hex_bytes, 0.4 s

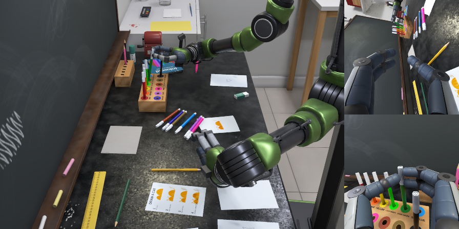R -87 586 1345, -94 -18 -30, -31 6 95, 3, tips 0 -10 129, 12 10 130, -12 10 130. L 62 590 782, -33 15 93, 12 99 -12, 22, tips 0 20 146, 12 -19 147, -12 -18 146. Base. Camera 734, -1 54 84, 100 2 0

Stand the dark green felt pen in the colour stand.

7EB7F384F7FF7267B9FFF800800800800800800800800800800800800800800800D40800800800800800800800800800800800800
